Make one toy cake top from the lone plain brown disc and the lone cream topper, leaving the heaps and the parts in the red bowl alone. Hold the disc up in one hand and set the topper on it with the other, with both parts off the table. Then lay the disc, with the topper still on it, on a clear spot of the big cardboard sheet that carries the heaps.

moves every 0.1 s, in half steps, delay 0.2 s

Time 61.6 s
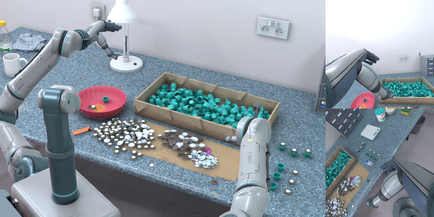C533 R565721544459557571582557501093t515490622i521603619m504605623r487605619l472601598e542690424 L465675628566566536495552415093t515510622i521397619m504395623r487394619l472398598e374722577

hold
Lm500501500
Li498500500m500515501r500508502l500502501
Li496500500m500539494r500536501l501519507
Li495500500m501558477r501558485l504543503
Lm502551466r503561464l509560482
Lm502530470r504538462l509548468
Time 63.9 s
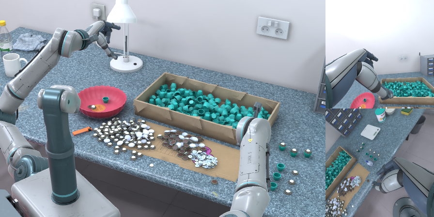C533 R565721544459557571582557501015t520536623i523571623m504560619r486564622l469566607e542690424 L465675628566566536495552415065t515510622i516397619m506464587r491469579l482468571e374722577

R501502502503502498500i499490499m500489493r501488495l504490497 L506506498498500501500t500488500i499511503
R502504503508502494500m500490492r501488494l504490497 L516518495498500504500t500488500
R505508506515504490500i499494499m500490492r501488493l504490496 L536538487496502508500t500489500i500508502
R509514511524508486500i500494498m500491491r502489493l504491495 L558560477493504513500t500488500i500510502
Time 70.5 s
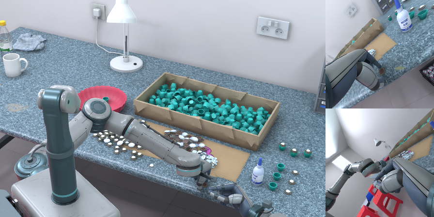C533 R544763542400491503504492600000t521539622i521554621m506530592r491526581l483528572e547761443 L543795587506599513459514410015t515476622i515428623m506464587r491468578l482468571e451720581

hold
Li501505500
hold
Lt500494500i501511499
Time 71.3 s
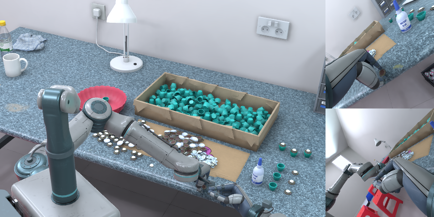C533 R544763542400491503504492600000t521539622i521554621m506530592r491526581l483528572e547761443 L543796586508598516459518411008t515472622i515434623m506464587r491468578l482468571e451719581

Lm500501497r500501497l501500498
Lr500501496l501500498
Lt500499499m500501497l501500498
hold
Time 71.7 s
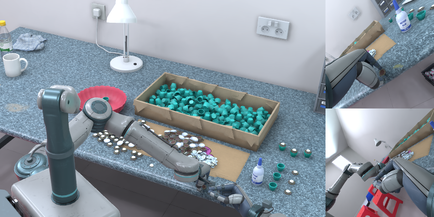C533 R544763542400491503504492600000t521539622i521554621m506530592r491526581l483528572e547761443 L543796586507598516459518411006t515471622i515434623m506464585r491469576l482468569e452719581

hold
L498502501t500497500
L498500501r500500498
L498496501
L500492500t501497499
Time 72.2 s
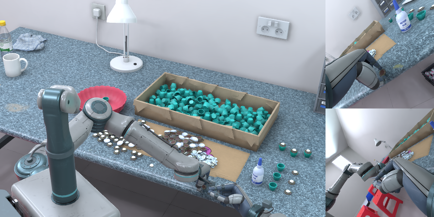C533 R544763542400491503504492600000t521539622i521554621m506530592r491526581l483528572e547761443 L543796586507598516459518411006t515471622i515435623m506465583r491469575l482468567e452719581

L500488500m500500499
L500486500
L501486502500504500500
L502484499500508500500
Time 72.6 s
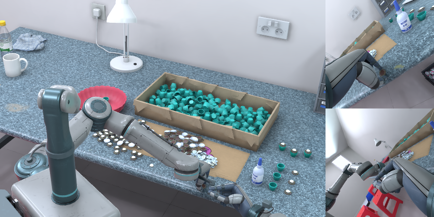C533 R544763542400491503504492600000t521539622i521554621m506530592r491526581l483528572e547761443 L542794586507598516459517411006t515471622i515435623m506465583r492469574l482468567e451718581

L500470497498514501500e482494509
L499456498498520501500
L499440493498528501500
L500430487500532503500
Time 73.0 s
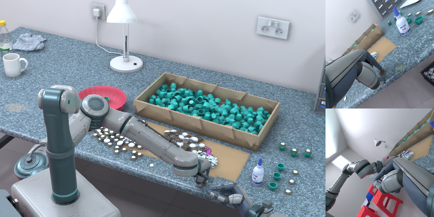C533 R544763542400491503504492600000t521539622i521554621m506530592r491526581l483528572e547760443 L543790586507599515454517413006t515471622i515435623m506465582r492469574l482468567e449716582

L500424480498534504500
L499428476498536504500
L500428467497536502500e465484507
L499436460497536502500
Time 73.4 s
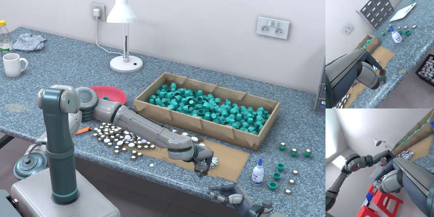C533 R544763542400491503504492600000t521539622i521554621m506530592r491526581l483528572e547760443 L543775583509599512435515426006t515471622i515435623m506465582r492469574l482468567e440711584

L501440453498536504500
L500444449498536504500
L501448440497536502500
L502458438497534502500
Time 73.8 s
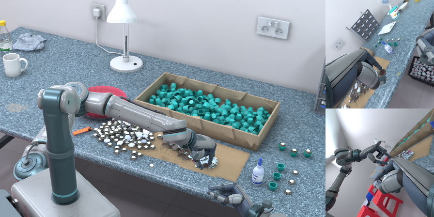C533 R544763542400491503504492600000t521539622i521554621m506530592r491526581l483528572e547761443 L543761575509599508417512446006t515471622i515435623m506465582r492469574l482468567e434707585

L501464433498536504500
L502470428498538504500
L500480426497536502500
L502490428497534502500t499498500
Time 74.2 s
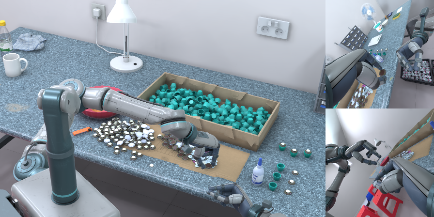C533 R544763542400491503504492600000t521539622i521554621m506530592r491526581l483528572e547761443 L543751561509600505405510471006t515471622i515435623m506465582r492469574l482468567e434704584

L499502437497530502500e517512499
L501512453498524501500
L502516473498516501500
L501516489498510501500
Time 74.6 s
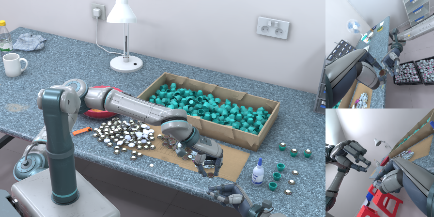C533 R544763542400491503504492600000t521539622i521554621m506530592r491526581l483528572e547761443 L543748546507600501400507495006t515471622i515435623m506465582r492469574l482468567e437704583

L500508497
hold
hold
L500504500t501497499
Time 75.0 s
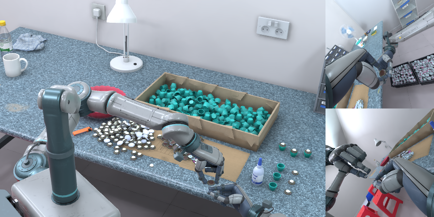C533 R544763542400491503504492600000t521539622i521554621m506530592r491526581l483528572e547761443 L544751542507600500400507504006t514472622i515435623m506465582r492469574l482468567e439706584

L501508502
L504514502500500503500
L506520501499500506500
L506522501499500506500
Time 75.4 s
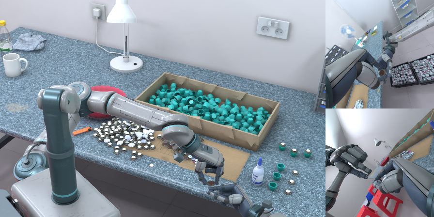C533 R544763542400491503504492600000t521539622i521554621m506530592r491526581l483528572e547761443 L544752542507600500400507504006t515471622i515435623m506465582r492469574l482468567e439706584

L503518500501500504500
L501512502
hold
L500504500
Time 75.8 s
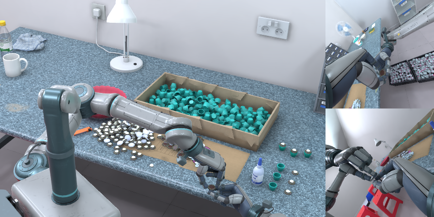C533 R544763542400491503504492600000t521539622i521554621m506530592r491526581l483528572e547761443 L545756542503600500400503504006t515471622i515435623m506465582r492469574l482468567e441707583

hold
L500500500
hold
hold
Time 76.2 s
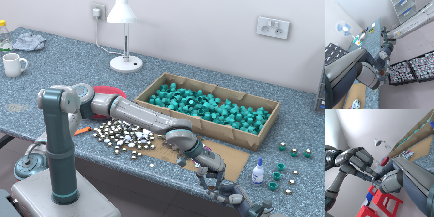C533 R544763542400491503504492600000t521539622i521554621m506530592r491526581l483528572e547761443 L545757542503600500400503504006t515471622i515435623m506465582r492469574l482468567e441707583

Lt500499500i500501500r500500499
Lt500501500i500499500r500500501
Lt500503500i500497500r499500500
Lt500505500i500495501r500500499
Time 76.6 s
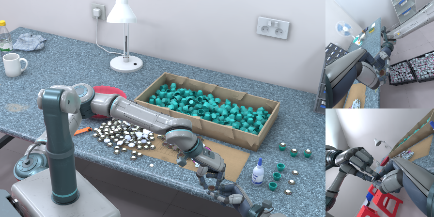C533 R544763542400491503504492600000t521539622i521554621m506530592r491526581l483528572e547761443 L545757542503600500400503504007t515472622i515435623m506465582r492469574l482468567e441707583

Lr500500499
Lt500502500m500500502r500500501l500500502
Lm500499503r500500502l500499502
Lm500499504r500500502l500499502
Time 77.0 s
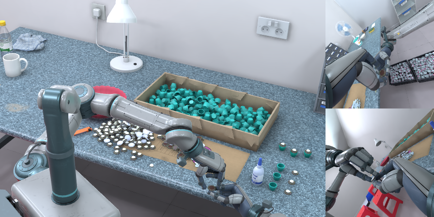C533 R544763542400491503504492600000t521539622i521554621m506530592r491526581l483528572e547761443 L545757542503600500400503504014t515476622i515430623m506465583r492469576l482469568e441707583

Ll500499502
Lr500500501
Lt500499500
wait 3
L500498500
L500492500
L500484500
L500478500
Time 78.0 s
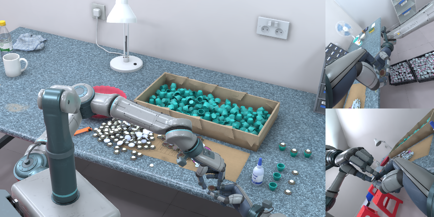C533 R544763542400491503504492600000t521539622i521554621m506530592r491526581l483528572e547761443 L545757542503600500400503504013t515475622i515430623m506464586r492469578l482468570e441707583

L500472500
L500470500
L500476500
L500482500501500502500
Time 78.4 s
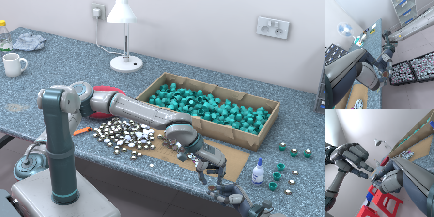C533 R544763542400491503504492600000t521539622i521554621m506530592r491526581l483528572e547761443 L545751542503600500400503504013t515475622i515430623m506464586r492469578l482468570e441706583

hold
hold
hold
L500500500i500499500
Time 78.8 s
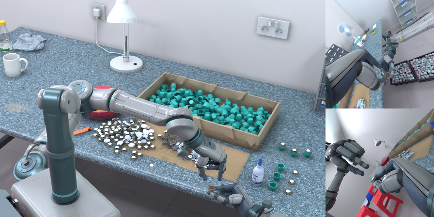C533 R544763542400491503504492600000t521539622i521554621m506530592r491526581l483528572e547761443 L545748542502600500400502504013t515475622i515430623m506464586r492469578l482468570e441704582

Lt500504500i499494500
Lt500514502i499484500
Lt500523501i500474497
Lt500529499i501474495
Li501482496
Lt500513498
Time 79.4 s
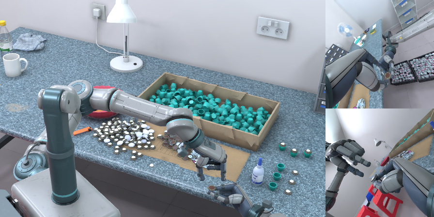C533 R544763542400491503504492600000t521539622i521554621m506530592r491526581l483528572e547761443 L545748542502600500400502504033t515488624i515415623m506464587r492469578l482468570e441704582

hold
hold
L493500511500496500500t500494500i500505502
L483500526500490500500t500487500i499511503
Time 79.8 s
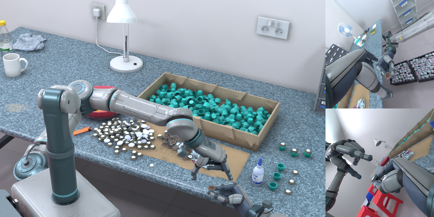C533 R544763542400491503504492600000t521539622i521554621m506530592r491526581l483528572e547761443 L545748542502600500400502504064t515509622i516397619m506464587r492469578l482468570e441704582

L465498553500484500500i499511503
L451498574500478500500t500490497i499510499
L446500586498474501500t500490490i500512489
L444502585498472501500t500490486i501512483e432514518
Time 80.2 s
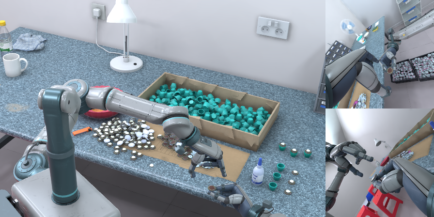C533 R545763542400491503504492600000t521539622i521554621m506530592r491526581l483528572e547761443 L541748548502600500400502497049t515499622i515406621m506464587r492469578l482468570e435703584

L446504583500472500500t501490488i502510486
R500500500499500498500 L447508582501474502500t501488491i502510493
L447512582500474503500t502489495i502510498
R500500500497500500500 L447516582500472503500t502489497i501506499
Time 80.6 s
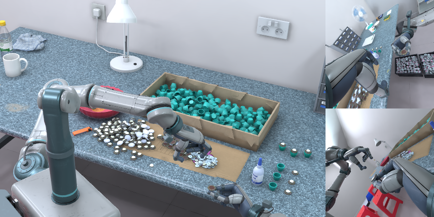C533 R544763542400491503504492600000t521539622i521554621m506530592r491526581l483528572e547760443 L528749566503600500403502477029t516486609i516421607m506464587r492469578l482468570e420706587

L447520582501474502500t501496499i501506500
R500500500499500498500 L447524582501474502500t500498500
R500500500499500498500 L449530578500474500500t500499500i500503500
L451538577500472500500t500498500
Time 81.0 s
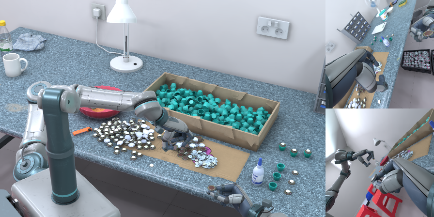C533 R544763542400492503504494600000t521539622i521554621m506530592r491526581l483528572e548760442 L517752584501600500409501458012t518474604i518430605m506464586r492469578l482468570e407709588

L454548571501474502500t500500499i500503499
L456556567501474502500t500498498i501505498m500501497r500501497l501501498e470532498
L460566562498472501500t500499500i500499500m500500501r499500500l500500501
L466574554498472501500i500498500m500500501
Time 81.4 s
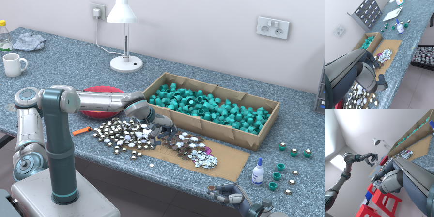C533 R544763542400492503504494600000t521539622i521554621m506530592r491526581l483528572e548760442 L505760601501600500420501441009t517473604i518433605m506464586r492469578l482468570e397715587

L473582544501474502500m500499502r500499501
L479588532501474502500
L486586521500476500500
L494574512500480500500
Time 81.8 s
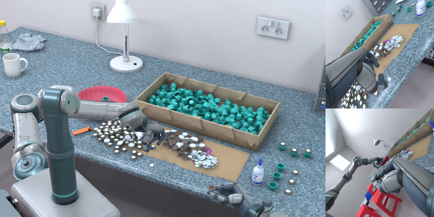C533 R544763542400492503504494600000t521539622i521554621m506530592r491526581l483528572e548760442 L498776613500600500433500426008t517471604i518433605m506464587r491469578l481468570e394720587

L498552504500486500500l501500500
L498534501500490500500
L500514500
hold
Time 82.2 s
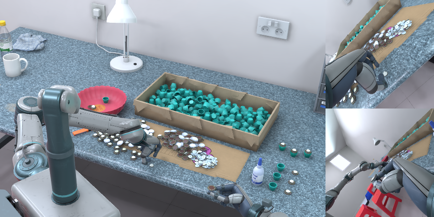C533 R544763542400492503504494600000t521539622i521554621m506530592r491526581l483528572e548760442 L495792616500600499445499416008t517471604i518433605m506464587r491468578l481468570e397723588

hold
L500506500
L500512500
L500516500
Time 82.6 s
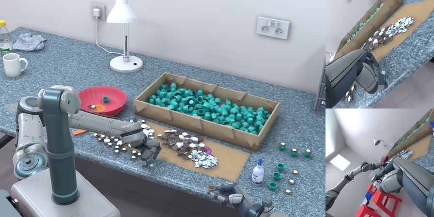C533 R544763542400492503504494600000t521539622i521554621m506530592r491526581l483528572e548760442 L495794616500600499447500415008t518471604i518433605m506464587r491468578l482468570e397723589

L498516501
L498512501
L500506500
L502506499
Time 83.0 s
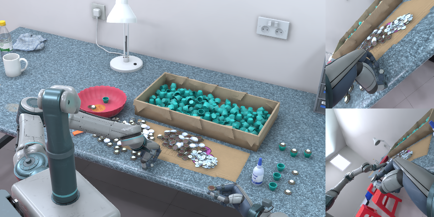C533 R544763542400492503504494600000t521539622i521554621m506530592r491526581l483528572e548760442 L495798616500600499447499415008t518471604i518433605m506464587r491468578l482468570e398724589

L500506500
L500504500
hold
L500502500i499500501
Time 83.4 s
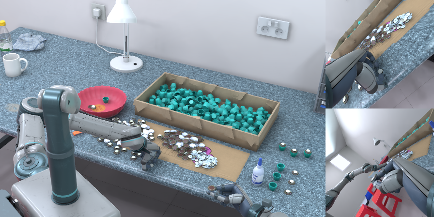C533 R544763542400492503504494600000t521539622i521554621m506530592r491526581l483528572e548760442 L495799616500600500447500415008t518471604i518433605m506464587r491468578l482468570e398724589

hold
hold
R500500500 L500506500
Li500499501
L499508498
Li499498501
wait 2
L498506501t500495500i500504501
L500504500i500504500
L499504498
Lt500498500i501505500
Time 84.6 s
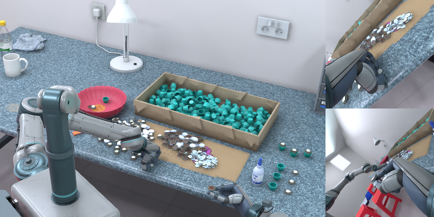C533 R544763542400492503504494600000t521539622i521554621m506530592r491526581l483528572e548760442 L495799616501600500447500415007t518471604i518434605m506464587r491468578l482468570e398724589

Li501504500
Lt500502500i501504500
Lt500504500i500505499
hold
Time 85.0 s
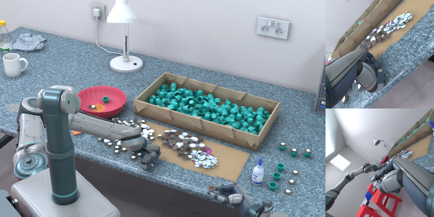C533 R544763542400492503504494600000t521539622i521554621m506530592r491526581l483528572e548760442 L495799616500600500447500415000t518466604i519439604m506464587r491468578l482468570e398724589

Li500504499
Li501504499
L500500500t500497499i500501499m500500499
L500498500t500495498i500502499m500502496r500501496l501501497
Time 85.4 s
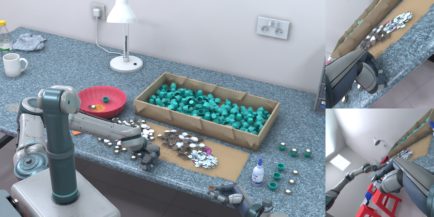C533 R544763542400492503504494600000t521539622i521554621m506530592r491526581l483528572e548760442 L495799616500600499447500415001t517470604i519444603m506464587r491468578l482468570e398724589

L500496500
L501490502t500496498i501504498m500502496r500501496l502501496
L501486502m500502496r500501496l502501496
L500484500m500502496r500501496
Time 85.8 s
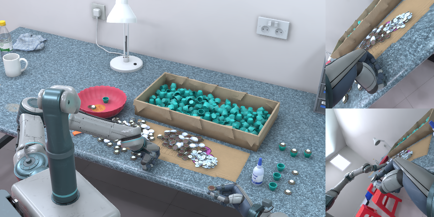C533 R544763542400492503504494600000t521539622i521554621m506530592r491526581l483528572e548760442 L495799616500600499447499415000t518468605i519444603m506465584r492469576l482469568e398724589

L500486500t500497497m500501496r500501496l501501496
L500492500m500501496r500501496l501500497
L500496500m500501496r500501496
Lm500501496r500501496l500499498
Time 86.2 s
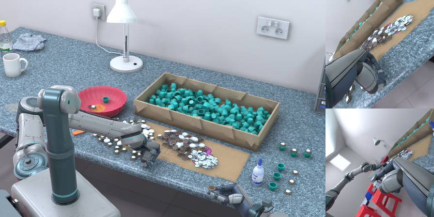C533 R544763542400492503504494600000t521539622i521554621m506530592r491526581l483528572e548760442 L495796616500600500447500415000t518467605i520445602m507467580r492470572l483470563e398723589

hold
hold
L500492500i500502500m500499498r500500497l501500499
L500484500e494506499
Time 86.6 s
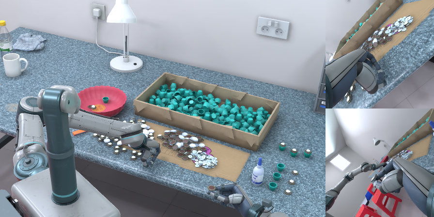C533 R544763542400492503504494600000t521539622i521554621m506530592r491526581l483528572e548760442 L495795616500600499447499415000t518467605i520445602m507468575r492471568l483469560e398723589

L500468497e496498498
L502454493498500501500e496488498
L510436484497500502500e504482499
L517430474495500504500e511480501
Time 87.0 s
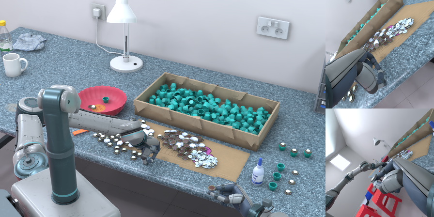C533 R544763542400492503504494600000t521539622i521554621m506530592r491526581l483528572e548760442 L495792616500600499447499415000t518467605i520445603m507467573r492471567l483469558e397723589

L526426465e521472501
L528434458498500504500e527468502
L532440450497500505500
R500500500499500498500 L535448444495500504500
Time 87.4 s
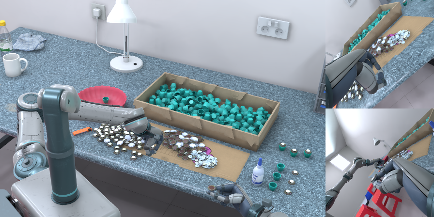C533 R544763542400492503504494600000t521539622i521554621m506530592r491526581l483528572e548760442 L499777610499600497447497415000t518467605i520445603m507467573r492471567l484469558e399719589

R500500500 L540452441
R500500500500500500500 L540458438497500502500
R500500500 L542464437495500504500
L545466434494500502500
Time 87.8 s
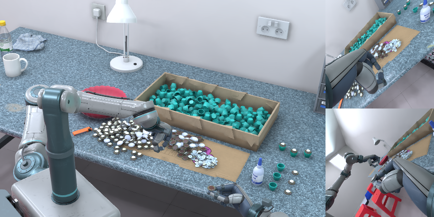C533 R544763542400493503503495600000t521539622i521554621m506530592r491526581l483528572e548759442 L507765598496600495447494415000t518467605i520444603m507467573r492471567l484469558e407711589

L544472433494500502500
L544476433e560480489
L544478433497500502500e562482485
L546482429e564480481
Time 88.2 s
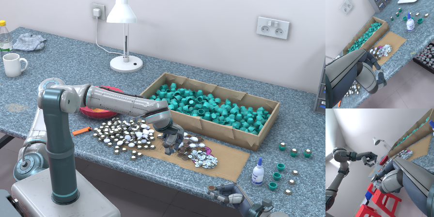C533 R544763542400493503503495600000t521539622i521554621m506530592r491526581l483528572e548760442 L516757584494599491447489416000t518467605i520444603m507467573r492471567l484469558e420704587

L546484429496500501500e564482478
L546488429494500502500t500496496r499499498e564484475
L546492429e566488471
L548496429497502502500
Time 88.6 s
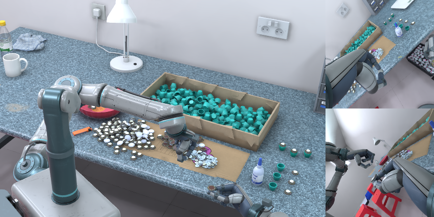C533 R544763542400493503503495600000t521539622i521554621m506530592r491526581l483528572e548759442 L526753569493599489448487416000t518467605i519444603m507467573r492471567l484469558e433700583

L547500427497502502500
L546502429496500501500
L538508442496500501500
L528514458
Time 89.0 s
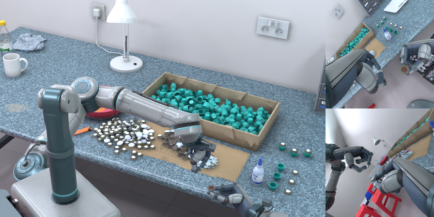C533 R544763542400493503503495600000t521539622i521554621m506530592r491526581l483528572e548759442 L536752553491599486447483417000t518466605i519444604m507467573r492471566l483469558e448698576

L517516474498500501500
L507512487
L502506496
L500502500
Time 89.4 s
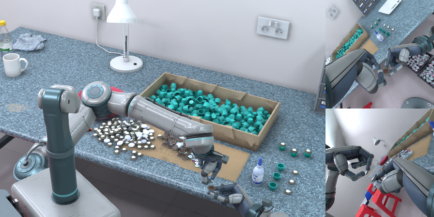C533 R544763542400493503503495600000t521539622i521554621m506530592r491526581l483528572e548759442 L543754543490598484448481417000t518466605i519443604m507467573r492471566l483469558e456698570

hold
hold
L502506499492500496500
L503512500487500493500
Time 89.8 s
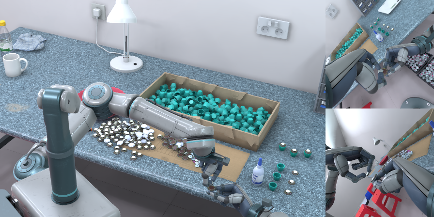C533 R544763542400493503503495600000t521539622i521554621m506530592r491526581l483528572e548759442 L543755543490598484448481417000t518466605i519443604m507467573r492471566l483469558e457699570

L501516502487500493500
L501516502488500494500
L502514499492500496500
L502508499
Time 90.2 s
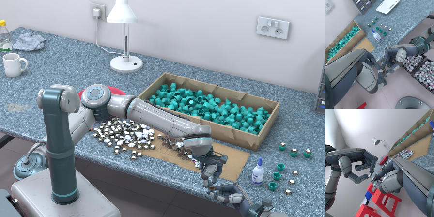C533 R544763542400493503504495600000t521539622i521554621m506530592r491526581l483528572e548759442 L544758542494597476447476419000t518466605i519443604m507467573r492471566l483469558e455702573

hold
hold
L500502500
hold
L500502500
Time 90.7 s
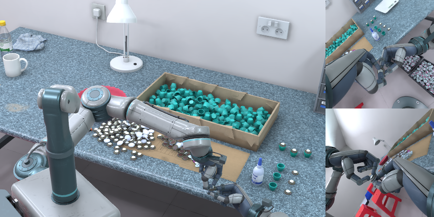C533 R544763542400493503503495600000t521539622i521554621m506530592r491526581l483528572e548759442 L544759542495596474447475419000t518466605i519443604m507467573r492471566l483469558e455704575

hold
hold
hold
hold
